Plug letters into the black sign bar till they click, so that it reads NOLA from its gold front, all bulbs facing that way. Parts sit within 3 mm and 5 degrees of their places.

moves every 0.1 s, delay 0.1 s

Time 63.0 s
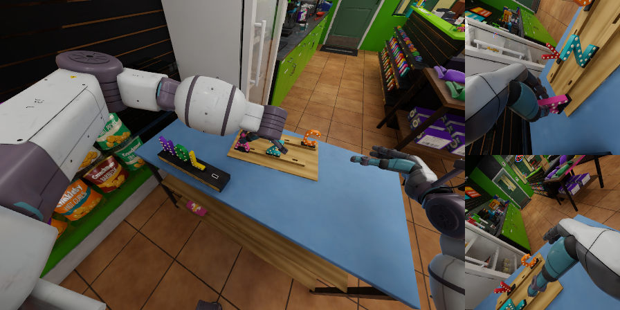C550 R613596332451538579587519545119t521486652i530630654m506630655e615631177 L508613368449582525458501409013t522462653i534428654m509429655e413540341 E514549

L462492464499503501500e461495488
L462493463499503501500e462496487
L462494463499503500500e463495485
L463496465499503500500
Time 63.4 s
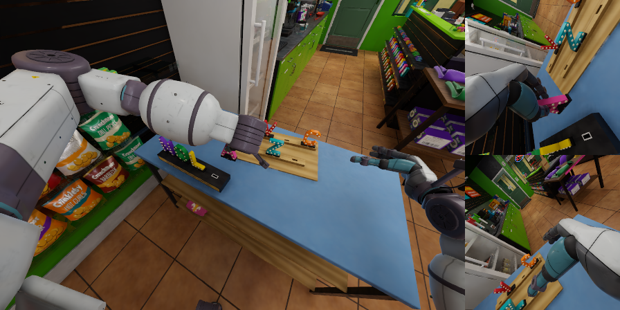C550 R613597332451538579587519545119t521486652i530630654m506630655e615631177 L493610354451582528453501412013t522462653i534428654m509429655e397538336 E514549

L468500469500503501500
L474506474500503501500
L483510483499502501500
L491511491499502501500
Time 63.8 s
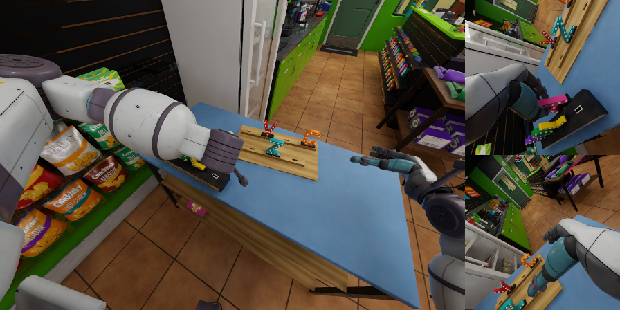C550 R613597332451538579587519545119t521486652i530630654m506630655e615631177 L482612343452582530449501414013t522462653i534428654m509429655e386540331 E514549

L497509497
L499505499
Le501496501
hold
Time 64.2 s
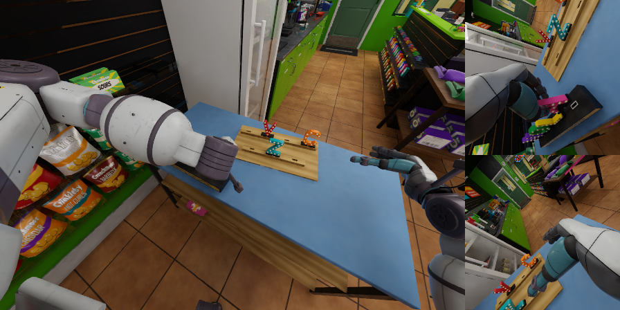C550 R613597332451538579587519545119t521486652i530630654m506630655e615631177 L481614342451582530448501415013t522462653i534428654m509429655e385541330 E514549

hold
hold
L500509499499502500500
L500517498498505500500
L499519498
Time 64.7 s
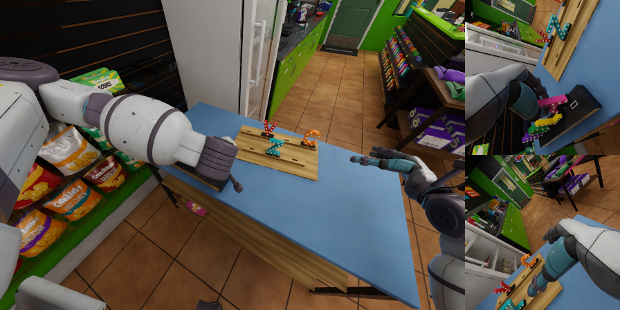C550 R613597332451538579587519545119t521486652i530630654m506630655e615631177 L481616342452582530447500415013t522462653i534428654m509429655e384542330 E514549

L499514499499502500500
L500511499
L501509500
hold
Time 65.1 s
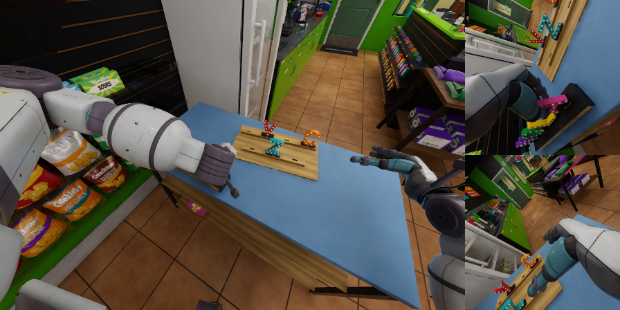C550 R613597332451538579587519545119t521486652i530630654m506630655e615631177 L481622342453583530444499417013t522462653i534428654m509429655e384545329 E514549

L500502500
hold
hold
hold
L500503500t501477492i498510496m499512494
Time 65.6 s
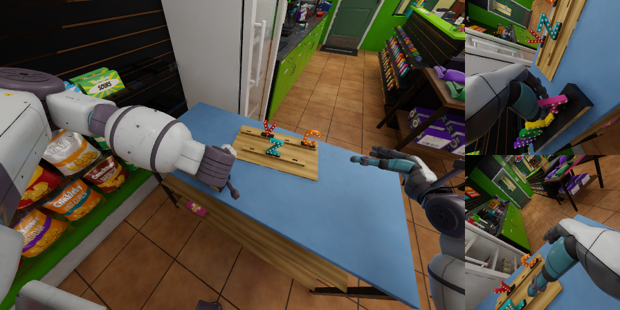C550 R613597332451538579587519545119t521486652i530630654m506630655e615631177 L481623342453583531444499417013t522462653i534428654m509429655e384545329 E514549

L500507500t503467487i497516494m499517491
L500511500t503466487e502503501
L500512500t503466487m499518491e503504501
L500513500e502505501
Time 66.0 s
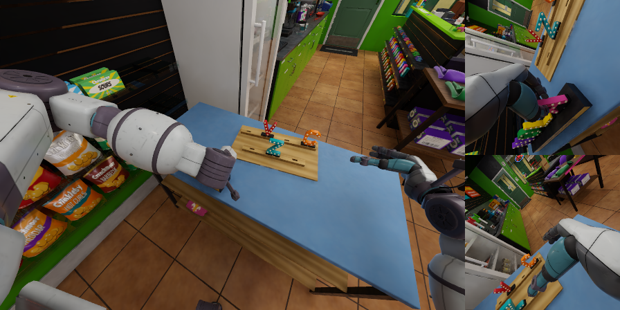C550 R613597332451538579587519545119t521486652i530630654m506630655e615631177 L482625342453583531444499417012t521461653i533429654m510430654e385546330 E514549

L499516500i498516494m497517492e501507500
L499516500
hold
L498515501
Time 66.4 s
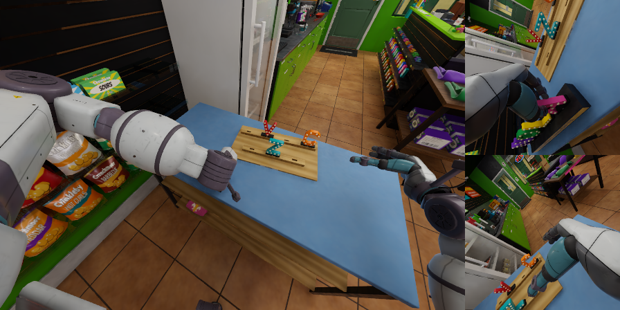C550 R613597332451538579587519545119t521486652i530630654m506630655e615631178 L482627343453582531445500417012t517461653i534429654m507430654e386547331 E514549

L497513502
L497506502
L497498502
L498494501
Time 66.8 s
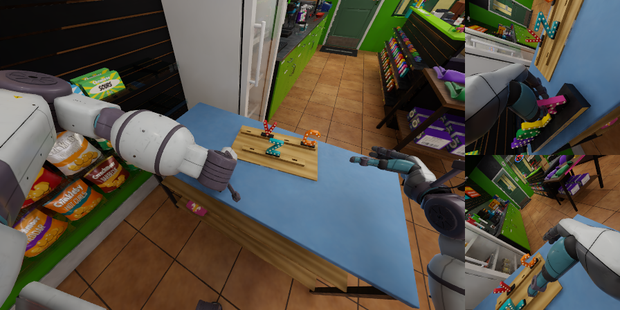C550 R613597332451538579587519545119t521486652i530630654m506630655e615631177 L482626342453583531444499417012t518461653i534428654m507430654e385547330 E514549

L499491501
L499490501
hold
hold
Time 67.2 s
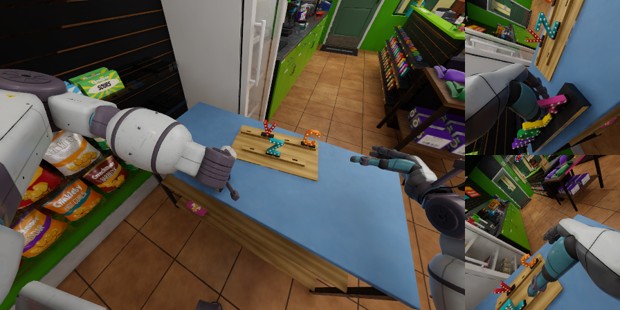C550 R613597332451538579587519545119t521486652i530630654m506630655e615631177 L481624342453583530444498417012t520461653i535428655m508429655e384546329 E514549

hold
hold
L501499500t502482495i498508497m500509496
L501501499t499500500i500501500m500501500
L500501499t500501500i500499500m500499500
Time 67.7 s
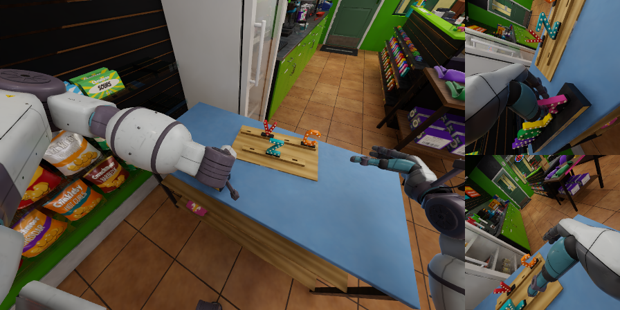C550 R613597332451538579587519545119t521486652i530630654m506630655e615631177 L481625342453583530444499417014t521462654i535428655m508429655e384546329 E514549

L500500499
Lt499500499i500499499m500499499
L500500499
L500493500t499504500i500495500m499495500e500493501
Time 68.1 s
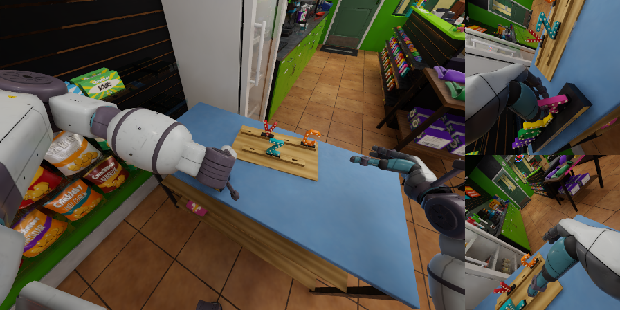C550 R613597332451538579587519545119t521486652i530630654m506630655e615631177 L481625342453583531444499417017t520464653i535425654m508427655e384546329 E514549

L500484500t500507500i500490500m500489499e499488501
L500473499t501509500i499488500m501486499e497483500
L500466499t501509500i499489500m502488500e496480499
L500461500t501509500i499490500m501490500
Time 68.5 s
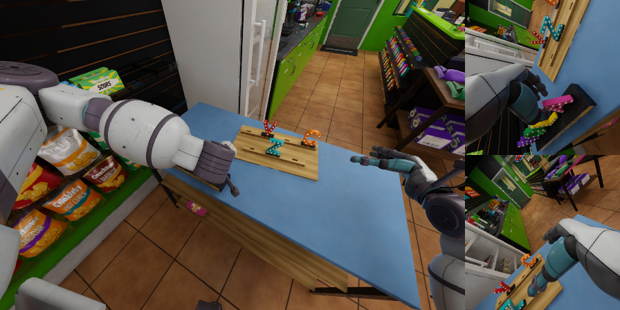C550 R613596332451538579587519545119t521486652i530630654m506630655e615631177 L481615342453583531444499417039t521472653i534413654m508413654e383540329 E514549

L500462500t501508500i499492500m501492500
L500465500t501504500
L500470500e498483498
L500478500e499485499
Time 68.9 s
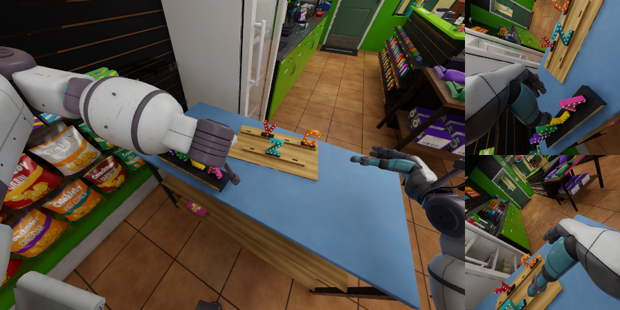C550 R613597332451538579587519545119t521486652i530630654m506630655e615631177 L481601342453583531444499417053t521479653i534406655m509405654e381533328 E514549

L501485500
L500494500
hold
hold
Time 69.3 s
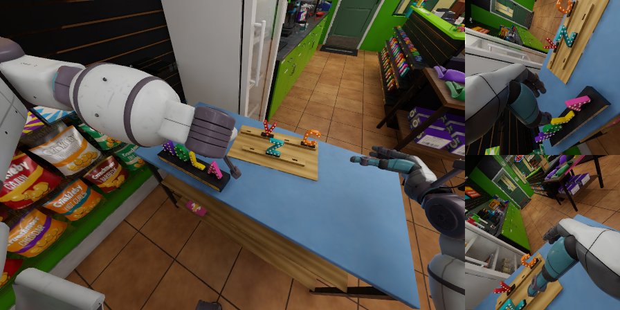C550 R613597332451538579587519545119t521486652i530630654m506630655e615631177 L481597342453583531444499417053t522479653i534405655m509405654e381530328 E514549

L500500500
hold
hold
hold
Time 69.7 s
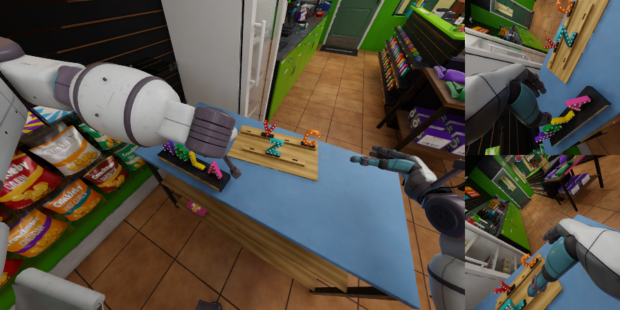C550 R613597332451538579587519545119t521486652i530630654m506630655e615631177 L481597342453583531444499417053t522479653i534405655m509405654e381530328 E514549

hold
hold
hold
hold
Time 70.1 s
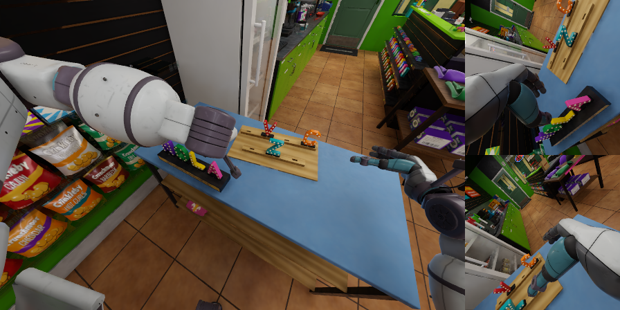C550 R613597332451538579587519545119t521486652i530630654m506630655e615631177 L481597342453583531444499417053t522479653i534405655m509405654e381530328 E514549

done
